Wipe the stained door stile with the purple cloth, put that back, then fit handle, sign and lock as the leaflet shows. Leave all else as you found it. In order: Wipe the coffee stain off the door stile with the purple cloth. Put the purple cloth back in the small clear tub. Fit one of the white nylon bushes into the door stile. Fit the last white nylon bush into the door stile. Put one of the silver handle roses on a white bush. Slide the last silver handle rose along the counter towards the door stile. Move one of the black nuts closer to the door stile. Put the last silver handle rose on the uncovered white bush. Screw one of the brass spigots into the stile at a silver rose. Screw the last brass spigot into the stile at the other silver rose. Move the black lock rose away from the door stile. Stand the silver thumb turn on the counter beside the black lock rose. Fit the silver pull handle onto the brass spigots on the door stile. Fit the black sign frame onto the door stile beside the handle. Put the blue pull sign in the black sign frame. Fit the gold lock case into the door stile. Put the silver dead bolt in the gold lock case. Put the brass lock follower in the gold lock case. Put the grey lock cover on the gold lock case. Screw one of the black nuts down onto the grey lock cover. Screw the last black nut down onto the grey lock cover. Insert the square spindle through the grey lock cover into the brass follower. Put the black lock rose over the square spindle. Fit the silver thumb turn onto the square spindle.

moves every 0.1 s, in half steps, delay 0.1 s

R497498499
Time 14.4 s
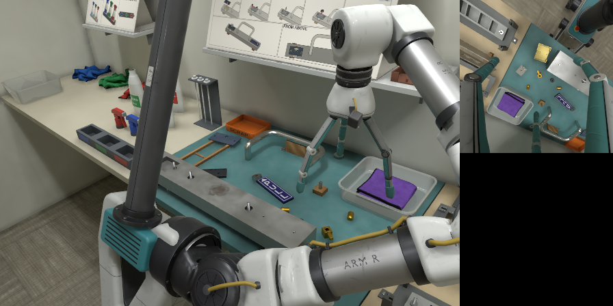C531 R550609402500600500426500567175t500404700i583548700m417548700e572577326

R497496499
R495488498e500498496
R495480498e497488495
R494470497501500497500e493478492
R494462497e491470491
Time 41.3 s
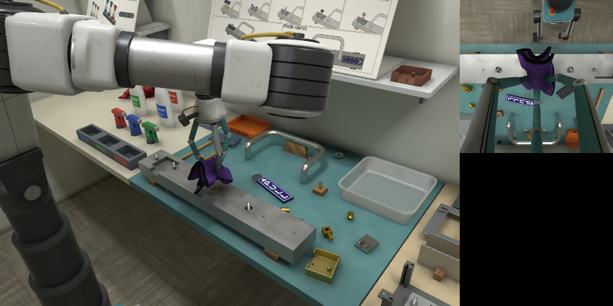C531 R481631451500600500472500596017t500485698i516514699m494505696e516541369

R510558485
R537542459
R538524457
R517518473
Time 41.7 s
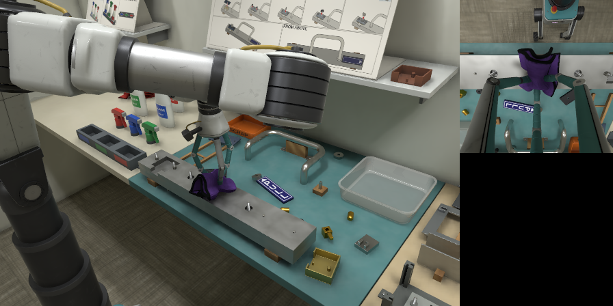C531 R483640449500600500472500596017t500485698i517514699m494505696e515546368

R475512509
R447508536e501516552
R442506541
R463504529
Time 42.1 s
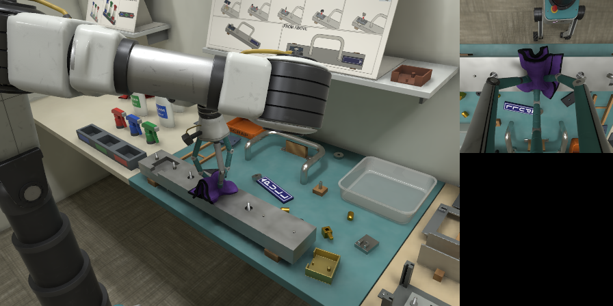C531 R481641450500600500472500596016t500485698i516514699m494505696e515547367

R508504498
R547504474
R561504467
R551504477m533479481
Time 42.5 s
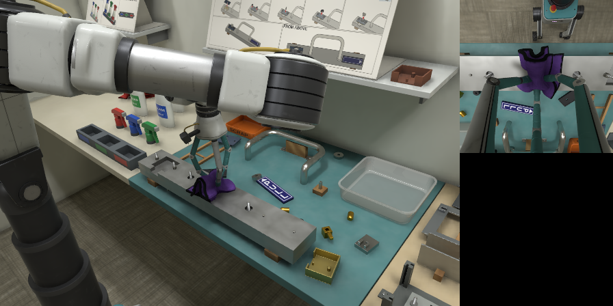C531 R484641449500600500472500596016t500485698i517514699m494505696e515546367

R507504510
R466504539
R445504550
R447504540e501512552
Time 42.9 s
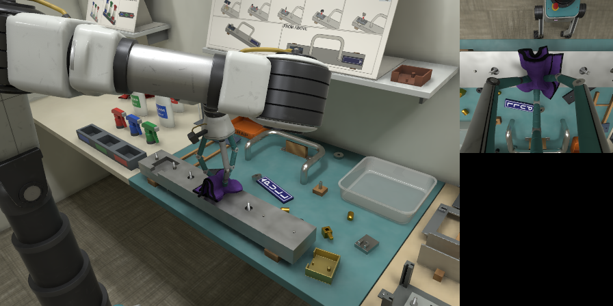C531 R484641451500600500472500596016t500485698i516514699m494504696e515546367

R478502498
R512502455
R531504428
R532504430
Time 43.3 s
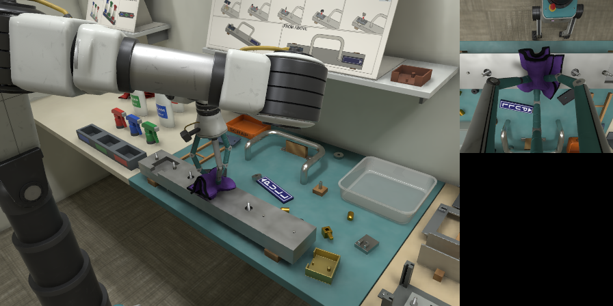C531 R482641451500600500472500596016t500485698i517514699m495505695e515547371

R502504474
R469504526
R443500563
R439494572e502514588
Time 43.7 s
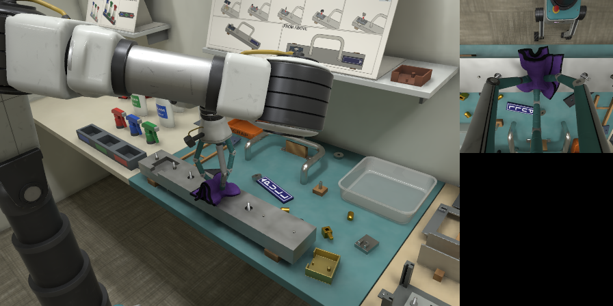C531 R482641448500600501472500596016t500485698i517514699m495504695e515546364

R471476539
R512458498
R556444460
R583436439
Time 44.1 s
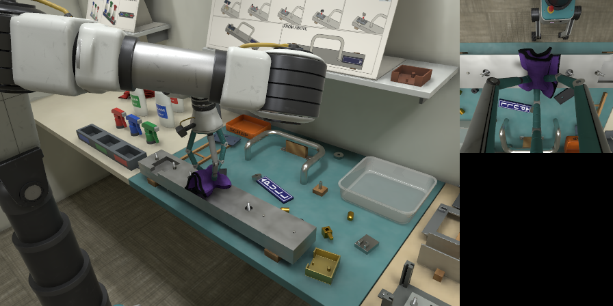C531 R481637452500600500473500596016t500485698i516514699m495504695e516545370

R600436432
R603436430
R602438433
R599440435
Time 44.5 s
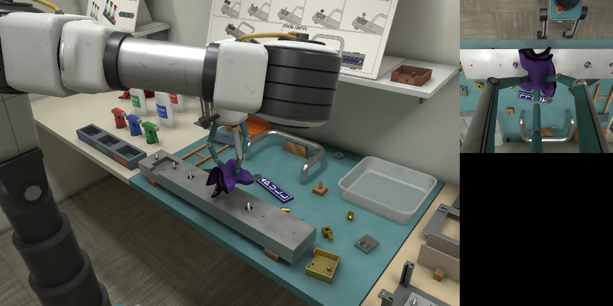C531 R496628442500600500472500596016t500485698i516514699m495504695e515538357

R582448446e482464430
R562460459
R536474478
R515488490
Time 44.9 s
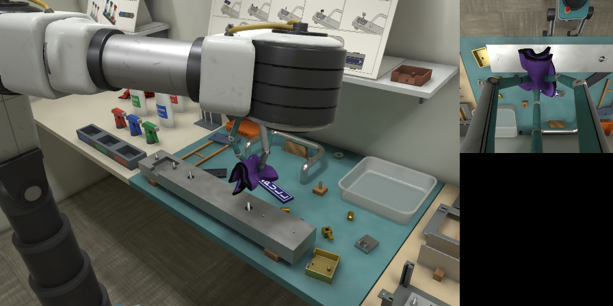C531 R510620433500600500472500596016t500485698i516514699m495504695e512532343

hold
hold
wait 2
R517498502503498496500
R541500505506498494500
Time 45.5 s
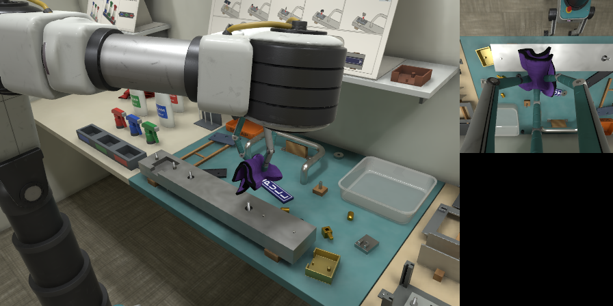C531 R511619433500600500472500596016t500485698i516514699m495504695e512532343

R578504510512500489500
R608506514515500485500
R627508515518500483500
R637508517519500481500
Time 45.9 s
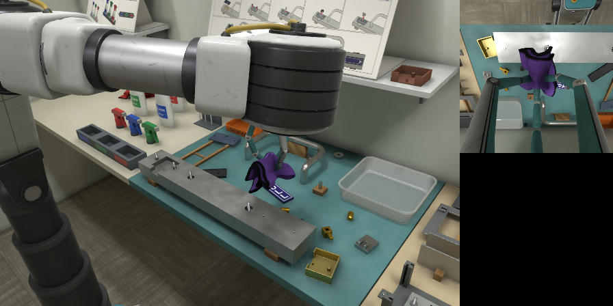C531 R524620435506600506472496596016t500485698i516514699m495504696e511532341

R639508517521500480500
R638508516521500480500
R638508516521500480500e500500500
R639508517521500480500
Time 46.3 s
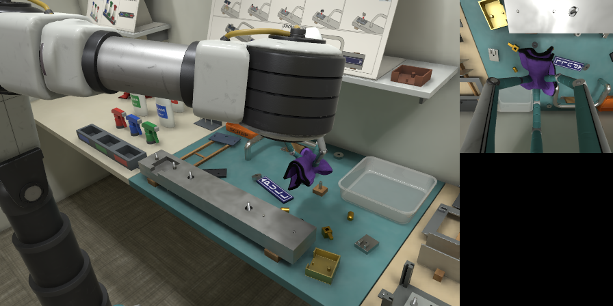C531 R545622438514598515471489595016t500485698i516514699m494505696e511533340

R639510517520500478500
R639514520522500477500
R634524525522500477500
R627536533523500479500
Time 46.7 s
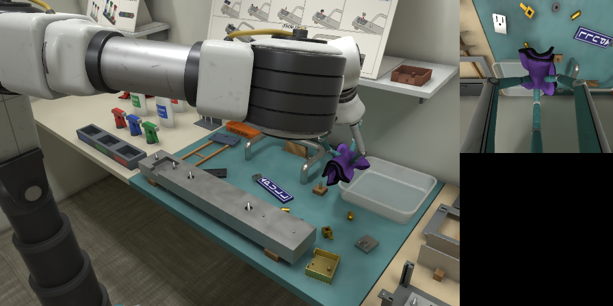C531 R572624443526593527469481593016t500486698i516514699m494505696e512535344

R619552542521500480500
R605564547519500481500
R578576539515500485500
R551582527512500489500
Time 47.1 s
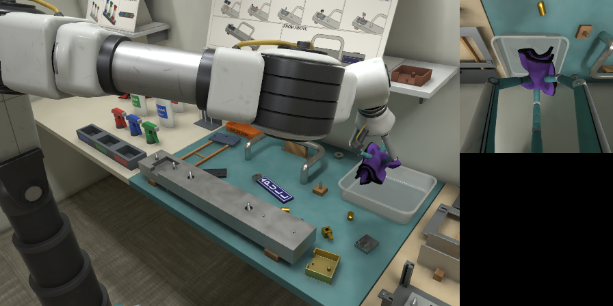C531 R591631449534587536467475591016t500486698i515514699m494505697e514540351

R526582513m534479480e503544551
R508578507
R499568503
R494558501
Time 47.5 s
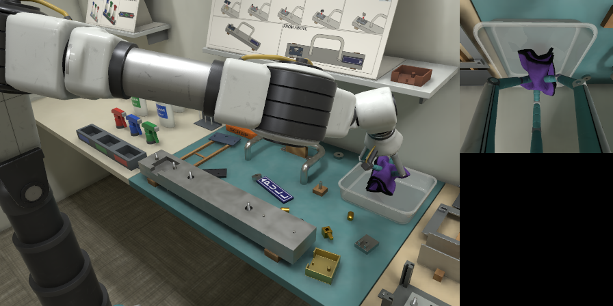C531 R598644453538583541466472590016t500486698i515514699m494505697e514547360

R496536500
hold
hold
R496498500499500498500
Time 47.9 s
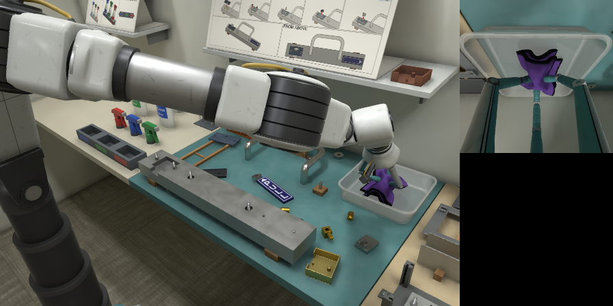C531 R599653453538583541466472590016t500486698i515514699m494505697e514551363

R496498500
hold
hold
Rt500527489i466475482m529482484
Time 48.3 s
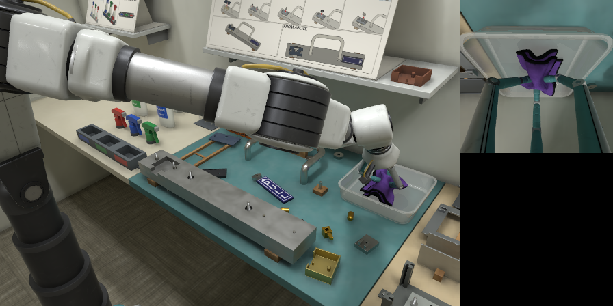C531 R599653453538583540466472590016t500486698i515514699m493505697e514551363

Rt500506497i486487493m507495495
Rt500482501i511501500m481510502
Rt500474501i520506500m472516502
Rt500475502i521507501m470518503
Rt500486501i515507500m485509501
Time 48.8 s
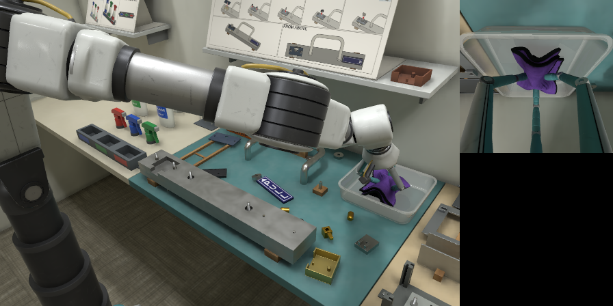C531 R599653453538583540466472590046t500468699i526516699m477513699e514551363

Rt500498500i504502500m497502500
Rt500503500i498500500
Ri497499500m502499500
hold
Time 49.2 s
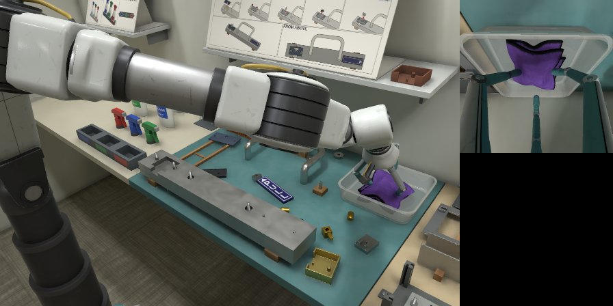C531 R599653453538583540466472590073t500457699i538522699m463521699e514551363

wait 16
R493496499
hold
hold
hold
hold
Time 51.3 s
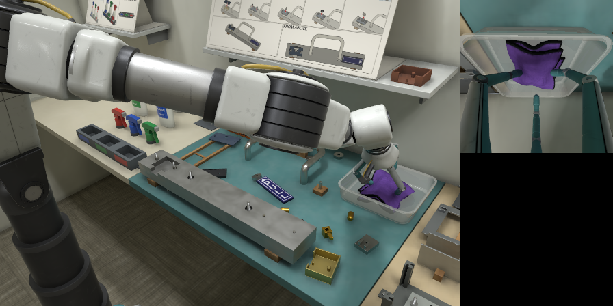C531 R598653453539583540466472590070t500458700i536521699m464521699e514551363

R492484498
R489472492
R487460489
R486454487
R481444485
